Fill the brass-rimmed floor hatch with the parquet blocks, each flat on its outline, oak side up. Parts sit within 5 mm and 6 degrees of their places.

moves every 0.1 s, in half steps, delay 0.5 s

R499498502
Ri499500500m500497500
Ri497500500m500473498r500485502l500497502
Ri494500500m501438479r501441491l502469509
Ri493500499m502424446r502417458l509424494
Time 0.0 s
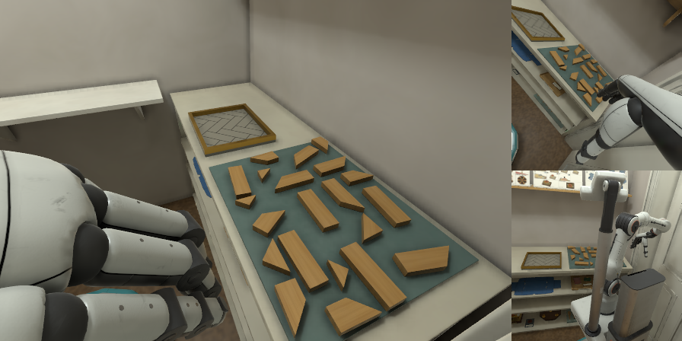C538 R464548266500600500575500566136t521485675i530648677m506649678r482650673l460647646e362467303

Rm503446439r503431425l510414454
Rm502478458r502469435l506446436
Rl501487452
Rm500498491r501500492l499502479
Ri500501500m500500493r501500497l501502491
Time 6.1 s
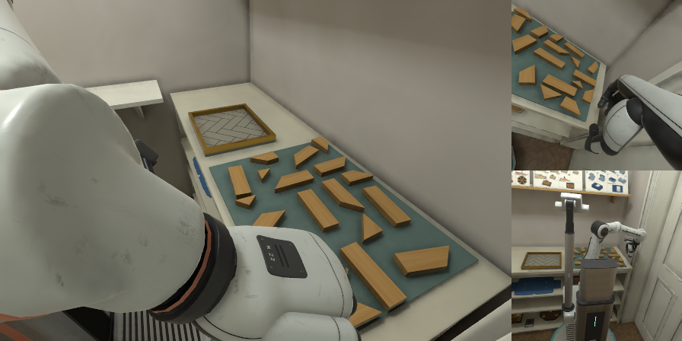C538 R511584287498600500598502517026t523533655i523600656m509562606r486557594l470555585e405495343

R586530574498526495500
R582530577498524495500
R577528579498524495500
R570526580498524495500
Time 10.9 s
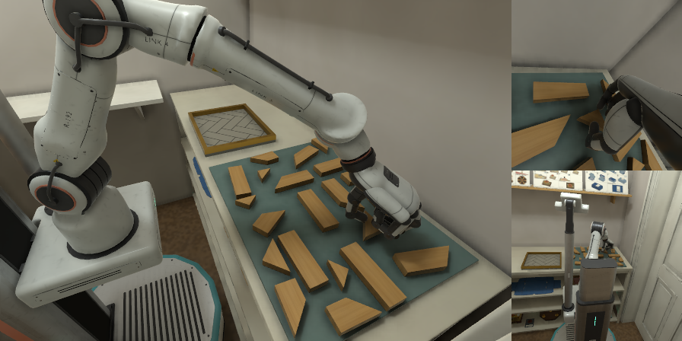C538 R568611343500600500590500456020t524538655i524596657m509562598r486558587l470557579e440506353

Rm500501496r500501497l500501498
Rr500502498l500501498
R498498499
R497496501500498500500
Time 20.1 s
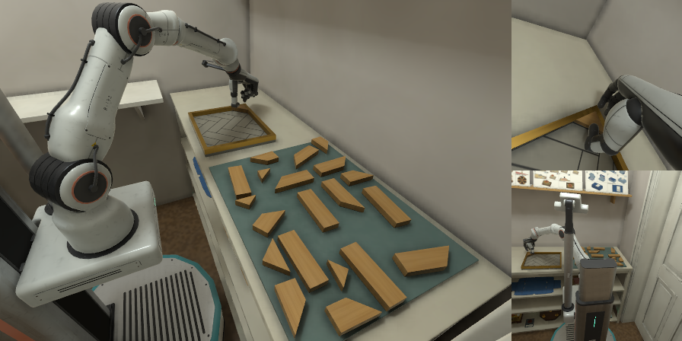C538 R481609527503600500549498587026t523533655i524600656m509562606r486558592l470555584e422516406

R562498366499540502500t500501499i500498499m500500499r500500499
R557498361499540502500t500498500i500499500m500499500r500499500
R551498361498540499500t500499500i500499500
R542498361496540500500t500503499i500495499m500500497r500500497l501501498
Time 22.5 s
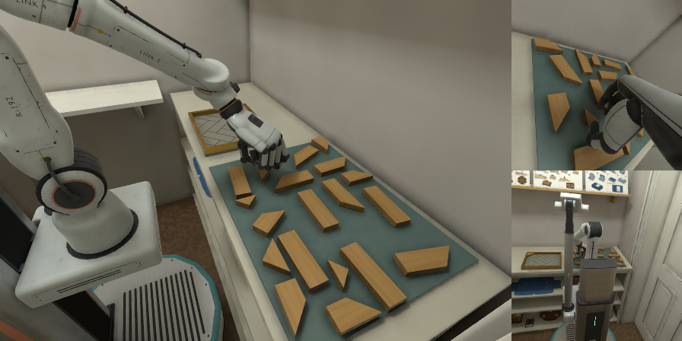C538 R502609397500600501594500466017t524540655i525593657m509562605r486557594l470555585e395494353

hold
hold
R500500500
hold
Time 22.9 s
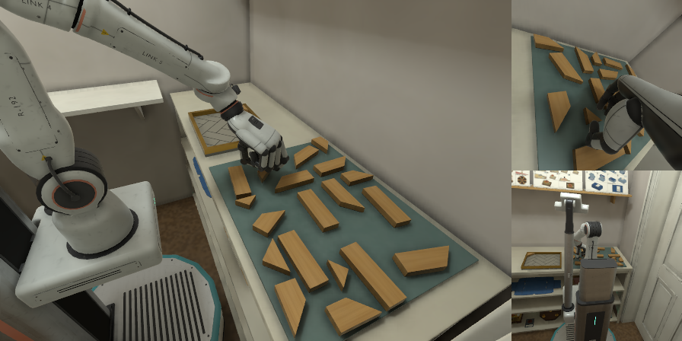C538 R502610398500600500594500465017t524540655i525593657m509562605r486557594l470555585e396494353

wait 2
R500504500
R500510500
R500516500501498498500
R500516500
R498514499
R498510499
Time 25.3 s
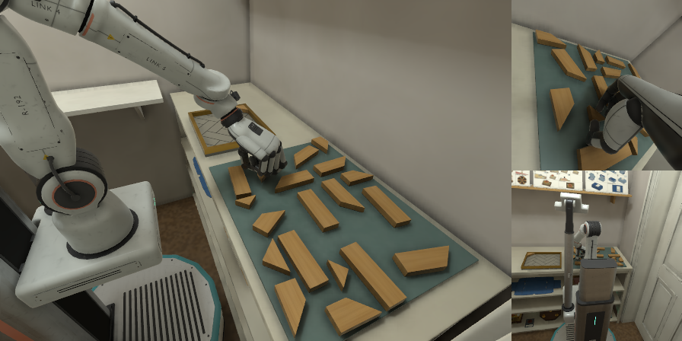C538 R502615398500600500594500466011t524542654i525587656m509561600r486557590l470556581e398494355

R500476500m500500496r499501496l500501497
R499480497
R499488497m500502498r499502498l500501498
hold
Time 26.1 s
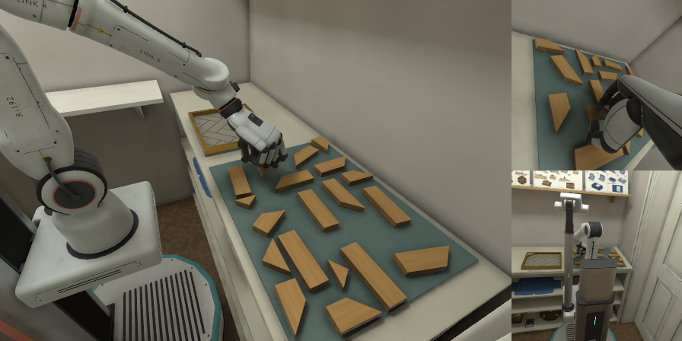C538 R502607398500600500594500466011t524543655i525588657m509563590r486559581l469559573e394494352

R505490513500496500500
R510480533500490500500
R515476556498484499500
R516480574500478500500
R516488594500474500500
R514494608500470500500
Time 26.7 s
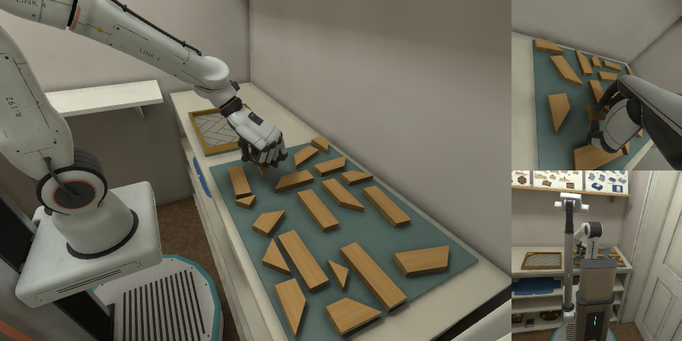C538 R502607398500600500594500467011t524543655i525588657m509564589r486561580l469560572e394494352

R511498616503468499500
R506498618503468499500
R497500618503468499500
R492498621503468499500
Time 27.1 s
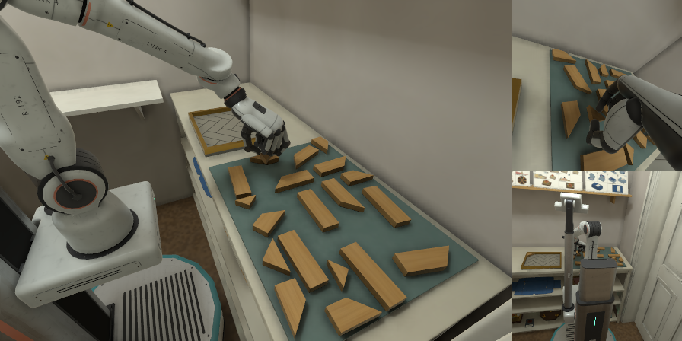C538 R506603412500600499598500480011t524543655i525588657m509564589r486561580l469560572e400494357

R485498622504470500500
R479498626504470500500
R472498625504468500500
R467496623504468500500
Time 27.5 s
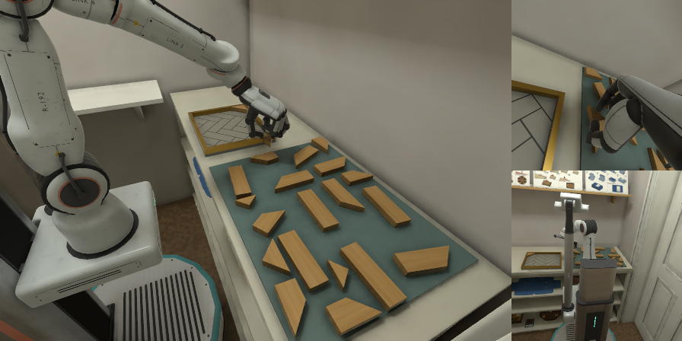C538 R508603438501600498600499503011t524543655i525588657m509564589r486561580l469560572e408496367

R463496612503472499500
R462498599503476499500
R468504574504482500500
R478510547504486500500
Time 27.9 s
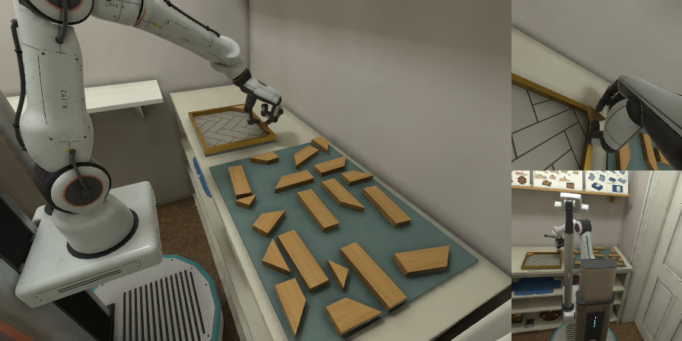C538 R504603465501600498597500526011t524543655i525588657m509564589r486561580l469560572e414499378

R489514521
R498512506504498502500
R501510498
R500506496
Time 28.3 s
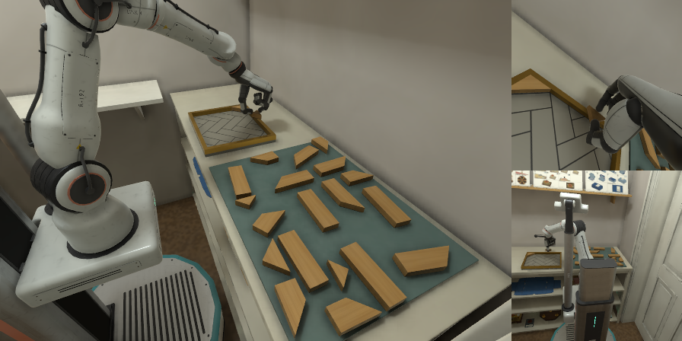C538 R496603490502600498589499546011t524543655i525588657m509564589r486561580l469560572e416504388

hold
R499498497
hold
hold
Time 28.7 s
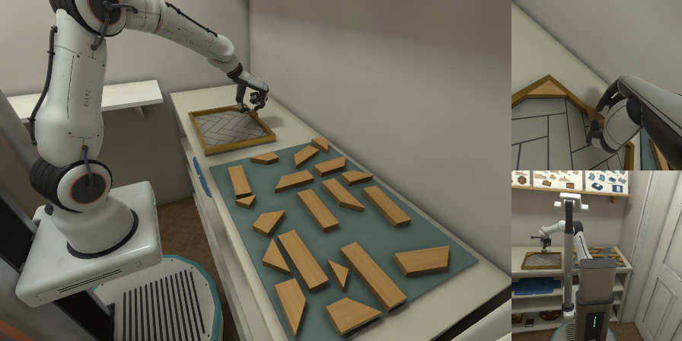C538 R495606494501600499587499549011t524543655i525588657m509564589r486561580l469560572e417505390

R500500496
R500502496500502500500
R500504496
R499506497
R499510497
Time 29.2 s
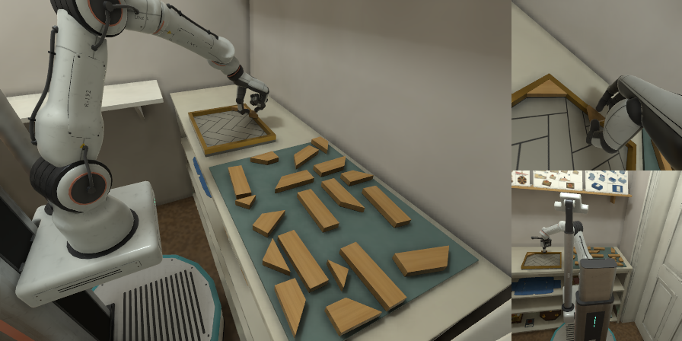C538 R495607494501600500587499549011t524543655i525588657m509564589r486561580l469560572e417505390

R499514497
R499514497
R501514498
R501510498
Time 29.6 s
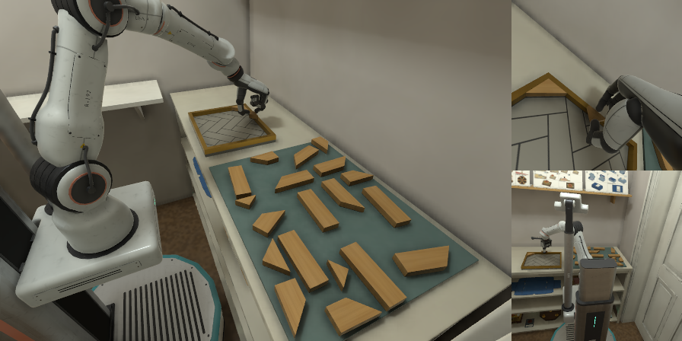C538 R495609493501600500588499548011t524543655i525588657m509564589r486561580l469560572e418505390

R501506498
R501502498
R503500499
hold
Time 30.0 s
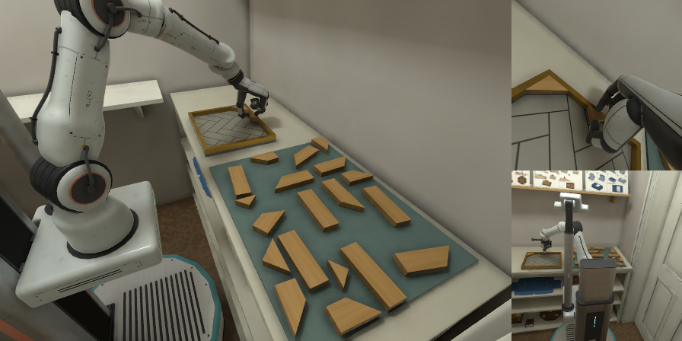C538 R495612493501600499588499548011t524543655i525588657m509564589r486561580l469560572e418506392

hold
Rt501509496i501492497
Rt500503499i500497499
Rt500499500i500501500
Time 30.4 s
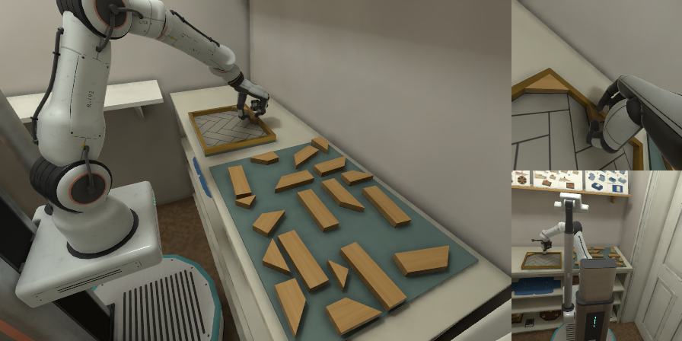C538 R495613493501600500588499548012t524543656i525587657m509564589r486561580l469560572e419506392

Rt500499500i500502500
Rt500498500i500503500
R499498497t500497500i499504500
Rt500497500i499505501
hold
Ri499504501
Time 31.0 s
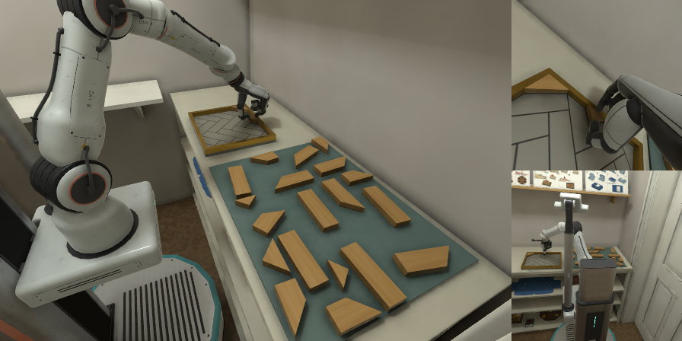C538 R495613493501600500588499548013t524542656i525587656m509564589r486561580l469560572e419506392

hold
R499496497
R499486497
R499474497
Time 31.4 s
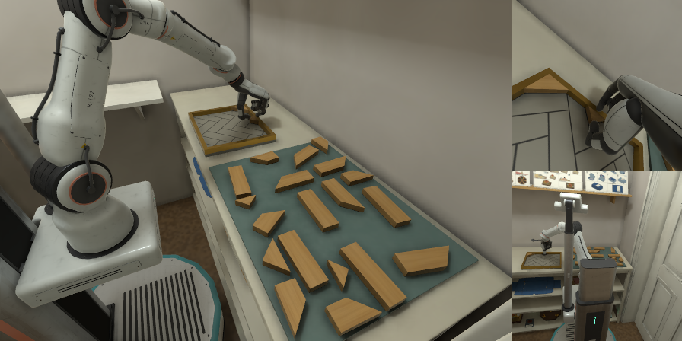C538 R495613493501600500588499548019t524538656i524592656m509564589r486561580l469560572e419506392

R499460497t500501500m500498506r501497504l500498504
R502452496498502499500t500501499i500499499m500499508r501496505l500499505
R512450481500510500500t500502499m500499508r500498509l501497508
R525462461500520500500t500498499i500502499m500500509r499499506l501499505
R544478432500534500500t499492501i499508501m500499508l500500504
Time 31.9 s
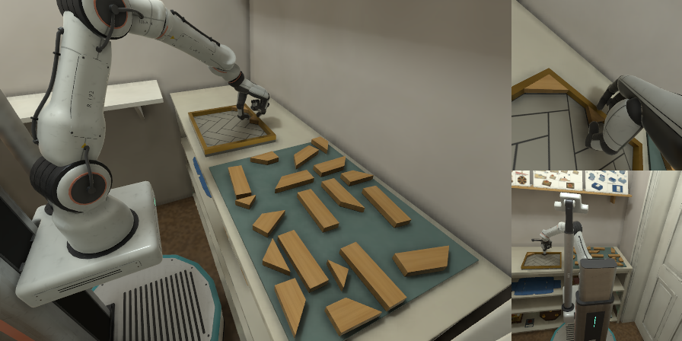C538 R495611493501600500588499548020t524538656i524594657m509564589r486561580l469560572e418506391

R558492410499546502500t495488510i497513511r500500503l500500502
R569500386499556502500t496487517i497516521r500500503l500500502
R570500373497562501500t499490518i499508517m500500501r500500503
R566498365497566501500t503494511r500500503l501500502
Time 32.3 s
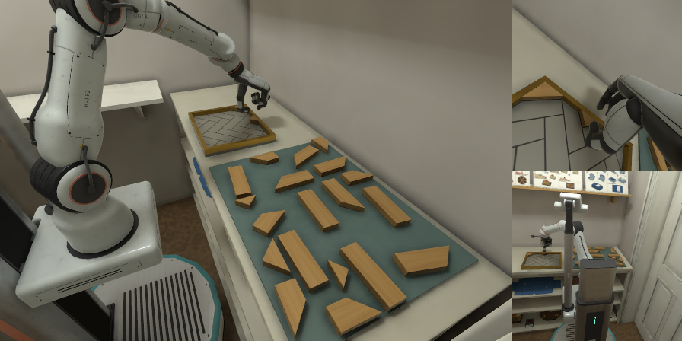C538 R497602491501600500590499543018t524539655i524593656m509562598r486558587l469557579e417504388

R557498368497564501500t502498504i501501502l501499501
R549500364496566500500t501499501l501499501
R540500365493566501500l501499501
R535500363493566501500t500498501
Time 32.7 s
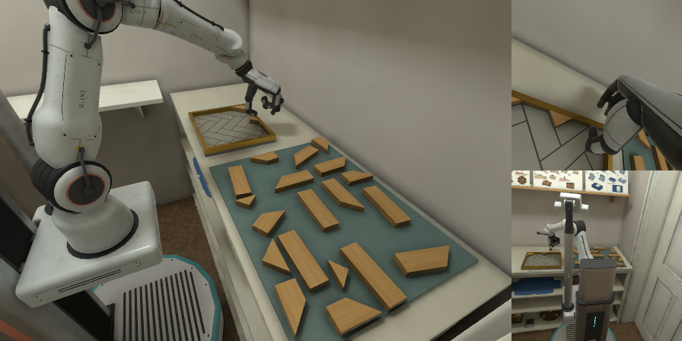C538 R510601470500600500600500508040t520525669i521611674m509562605r486557591l469557582e419502383

R529500360493566501500t499499500
R519500364495566502500
R512500366495566502500t499500500
R507500368493566501500
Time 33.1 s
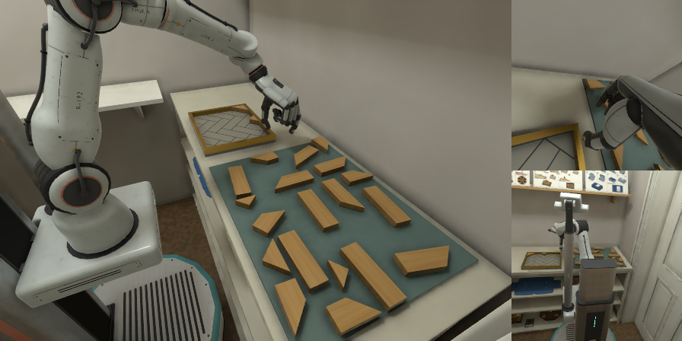C538 R522600442498600501592502460045t522521676i522613678m509562605r486557594l470556584e422502379

R500500367493566501500
R492500372493564501500
R485500372492566503500
R479502376494566504500
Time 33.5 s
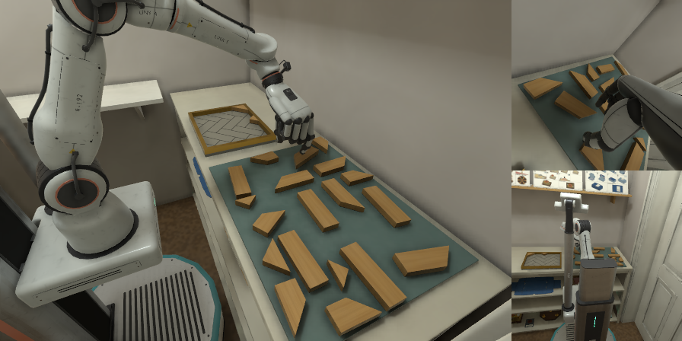C538 R528600412497600501561502421046t522520676i522613678m509562605r486557594l470556584e426502376

R473502380494566504500
R467500384492566503500
R463500388492566503500
R458500390492566503500
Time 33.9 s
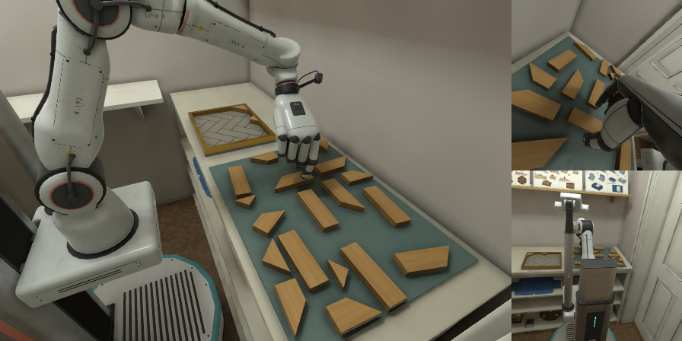C538 R527600381497600500510500401046t521520676i522613678m509562605r486557594l470556584e431503371

R451500392494566504500
R444500398495566502500
R441500403493566501500
R444500417492560503500
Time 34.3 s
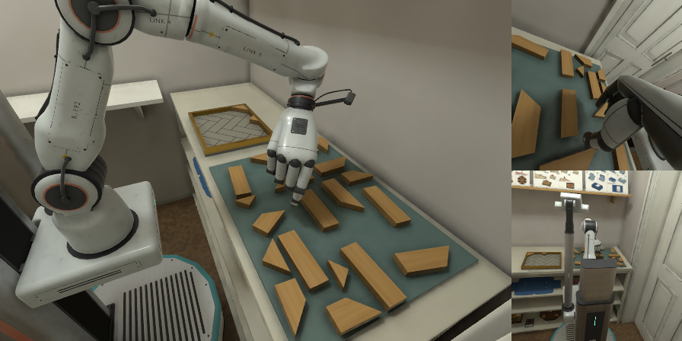C538 R521600359495600499468497405046t521520676i522613678m509562605r486557594l470556584e436504364

R449502430494552504500
R460506450497538503500
R471508466497526503500
R484510482497514503500
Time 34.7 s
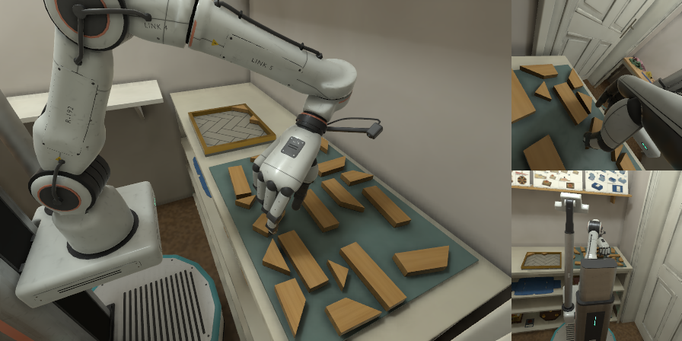C538 R511600337495600499427495432046t521520676i522613678m509562605r486557594l470556584e437504355

R495510496
R498508499
R498504499500500500500
hold
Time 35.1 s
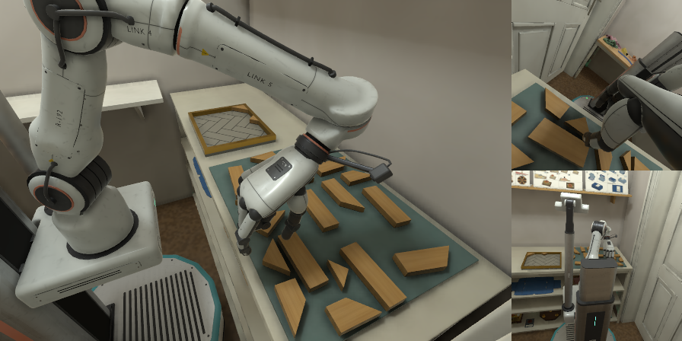C538 R500601323493600498407492463046t521520676i522613678m509562605r486557594l470556584e437504350

hold
hold
hold
R497500501
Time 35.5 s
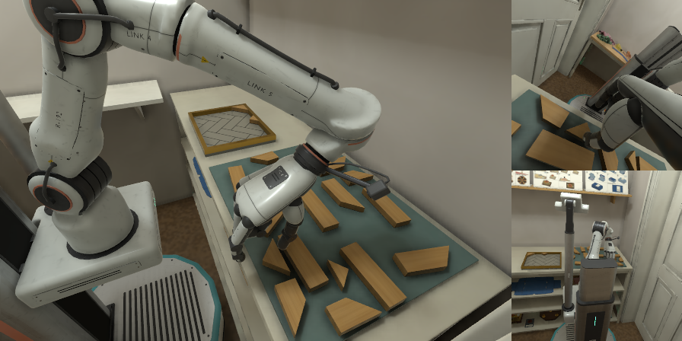C538 R500603322492600497407491465046t521520676i522613678m509562605r486557594l470556584e438505349

hold
R497498501
hold
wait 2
R496504498
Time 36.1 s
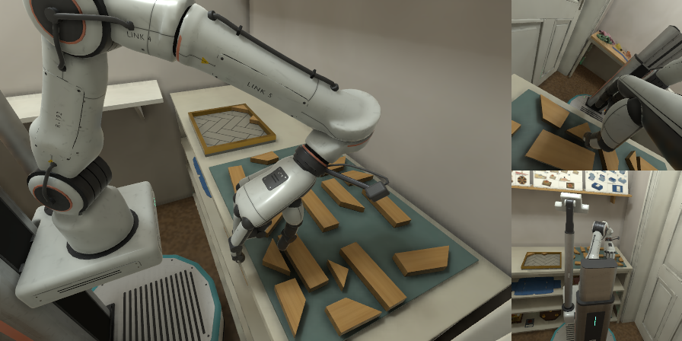C538 R500604322492600497407491465046t521520676i522613678m509562605r486557594l470556584e438505349

R496512498
R494516498500498500500
R496516498
R496512498
R498510499
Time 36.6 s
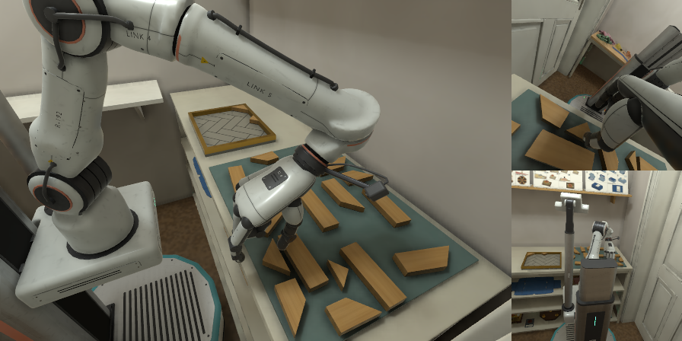C538 R500604322492600497407491465046t521520676i522613678m509562605r486557594l470556584e438505349

R498506499
hold
R494502499
R490502498
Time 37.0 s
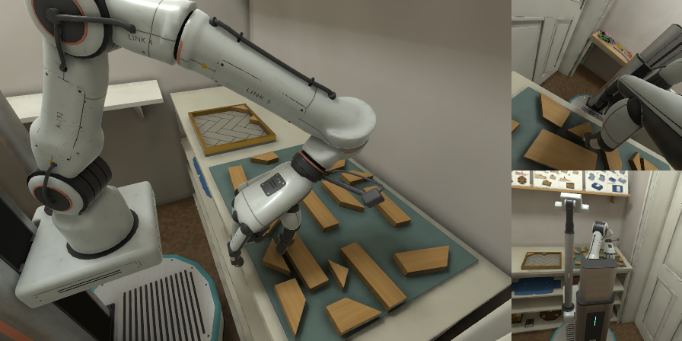C538 R499607322492600497407491464046t521520676i522613678m509562605r486557594l470556584e439505349

R488502497
R489500495
R493496497
R496490500i499497495
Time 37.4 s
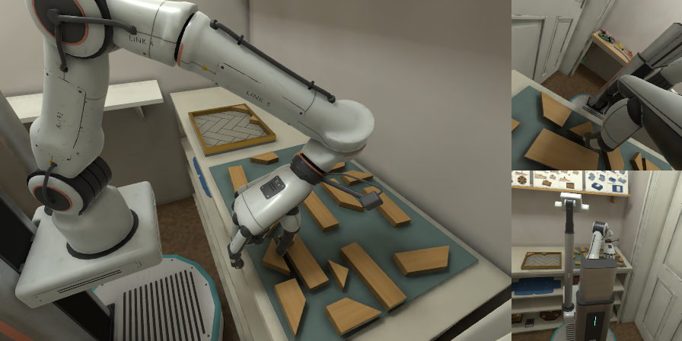C538 R499608321492600497407492464047t521519676i522613678m509562605r486557594l470556584e438505349

R497488501i500492485
R500488500498502499500i501489480
R510494502501506494500t501503499i501496496
R519498506502512490500t501511494i500499505m500500498r500500498l500500498
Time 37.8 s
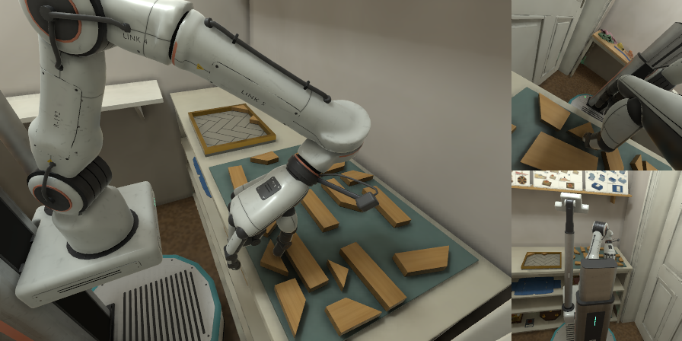C538 R497608321492600497407492464047t521519677i522613678m509562605r486557594l470556584e437504349

R525504508505516489500t500503494i501498495m499500500r499500500l500500501
R523510508504516491500t500504489i501498491r500500501l500500501
R514514504502510494500t501506483i501500492r500500501
R502514501502502496500t500503490i500500498m500500501
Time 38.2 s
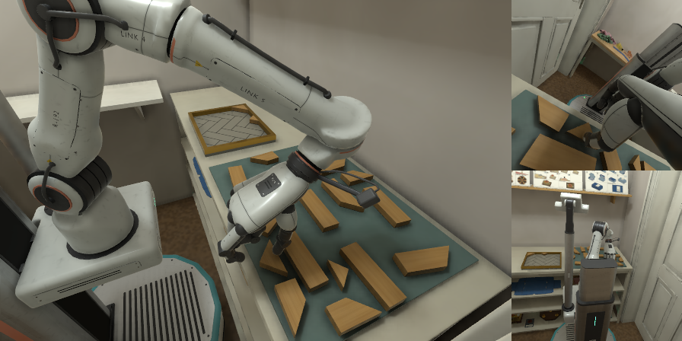C538 R498606321494600497406493466040t521520676i522602661m509562605r486557594l470556584e436504349

R498510499t501502491
R497506501t500501500
Rt500504500i501495498m500500497r500500497l500500498
Rt500501499i500499500m501500500r500500499l500499500
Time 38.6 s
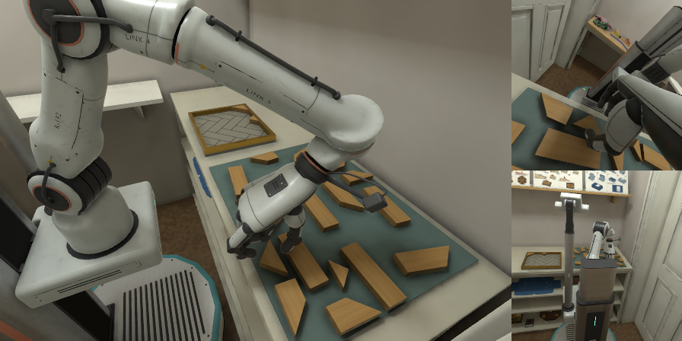C538 R503608323499600499403499476030t523530663i523601657m508562605r486557594l470556585e439505348

R498498499t500501499i500498500
Rt501499498i500502501m500500502r500500502l501500501
R498500499r500500501
R498504499
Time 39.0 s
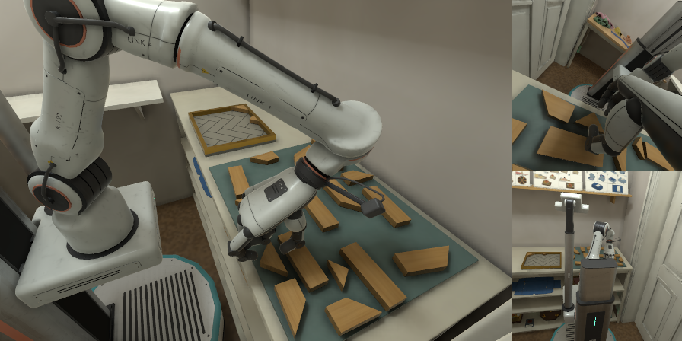C538 R503610323500600500403500476026t523533657i524599656m508562605r486557593l470556584e439505348

R498510499500498500500t500500499
R500516500
R500516500498496499500
R498514499
R498510499
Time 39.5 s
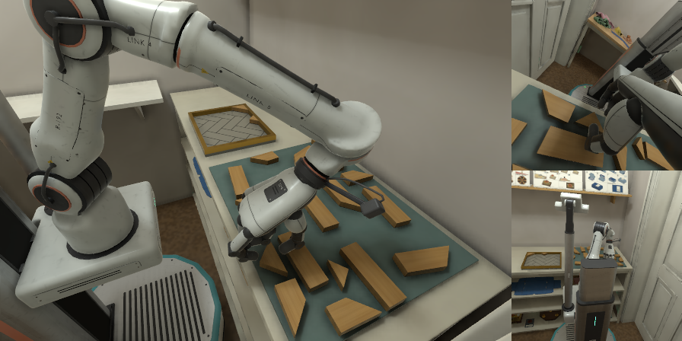C538 R503611323501600500403501476026t524533655i524599656m509562606r486557594l470555585e439505348

R498506499
hold
R497500501
Rt500504500i500497500
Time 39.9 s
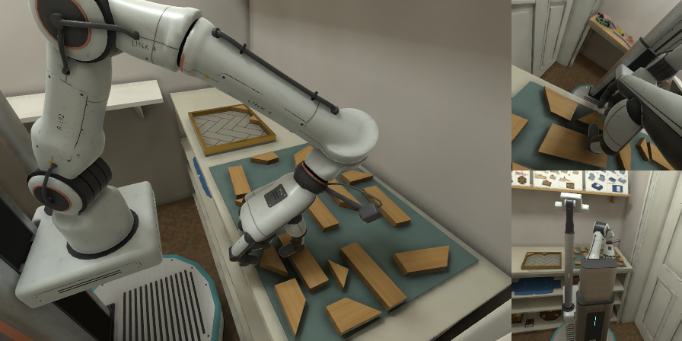C538 R503614322501600499404500474026t524533654i524599656m509562606r486557594l470555585e440506348

Rt501507500i500495500
hold
Rt500501500i500499500
Rt500502499i501496499m500500498r500500499l500500499
Rm500500496r500501497l500500497
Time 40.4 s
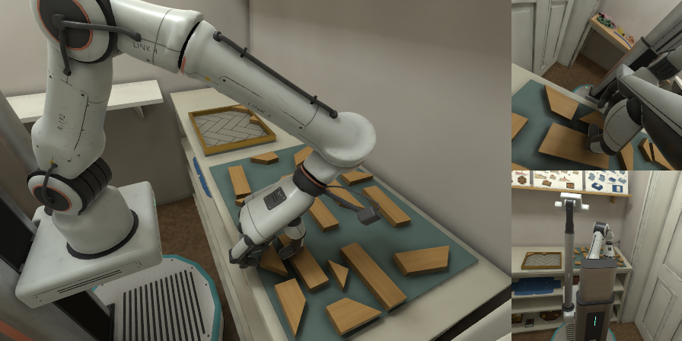C538 R503615322501600499404500474026t524533654i524599656m509562606r486557594l470555585e441506348

R498498499t500503499i501496499m500500496r500500496
R500494500t500504499i500496499m500500496r500501496l500501497
R500488500l500501498
R498478499t500505498i500495498m500500497r500501497l500501498
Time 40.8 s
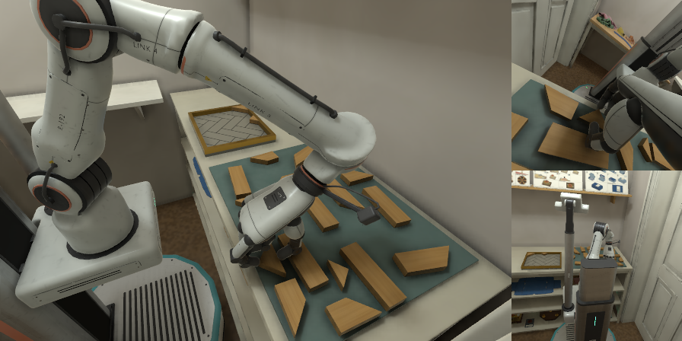C538 R503615322501600499404500474020t524537655i524596657m509562605r486557594l470556584e441506348

R498472499
R497474501t501507498i501494498m500501497r500501497l501500497
R497478501
R500484500t501508498i501493498m500501497r499501497l500501498
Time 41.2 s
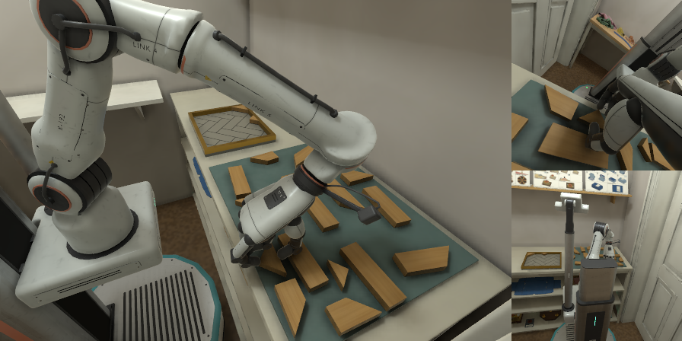C538 R504613322501600499404500474020t524537655i524595657m509562600r486558589l469557580e440506348

R500490500t501509497i501492497m500500497l500501498
hold
Rt501510497i501490497m500500498r500501498l501500498
hold
